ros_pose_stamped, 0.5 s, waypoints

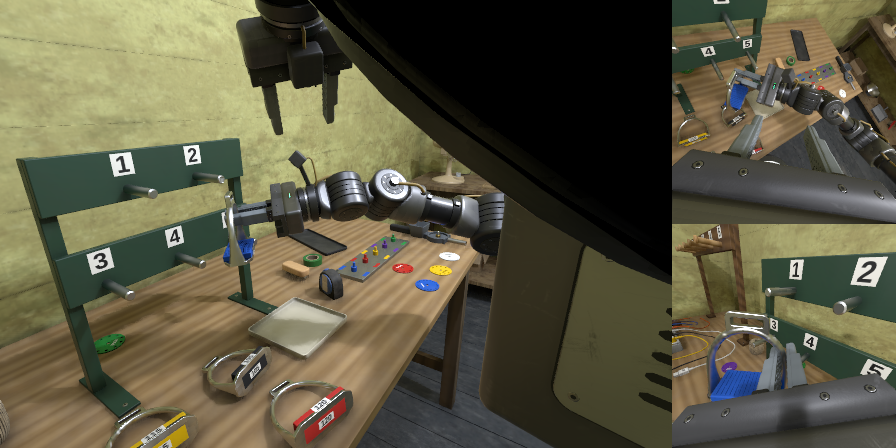R 630 40 1052, 57 81 -12, 80 -52 29, 9. L 444 19 1222, 49 -43 -76, -49 -85 18, 58. Base. Camera 86 312 1229, 68 -66 -32, -70 -71 -2
right_pose: {position: {x: 0.6299, y: 0.0398, z: 1.0523}, orientation: {x: -0.606, y: -0.439, z: -0.627, w: 0.217}}
right_gripper: {position: 0.0089}
left_pose: {position: {x: 0.4436, y: 0.0192, z: 1.2217}, orientation: {x: 0.913, y: -0.211, z: 0.305, w: 0.167}}
left_gripper: {position: 0.0578}
base: {forward: 0.0000, left: 0.0000, turn_left: 0.000}

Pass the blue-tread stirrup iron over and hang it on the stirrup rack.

right_pose: {position: {x: 0.6473, y: 0.0932, z: 1.0964}, orientation: {x: -0.673, y: -0.367, z: -0.627, w: 0.138}}
right_gripper: {position: 0.0001}
left_pose: {position: {x: 0.4221, y: 0.0290, z: 1.2588}, orientation: {x: 0.900, y: -0.234, z: 0.311, w: 0.196}}
left_gripper: {position: 0.0608}
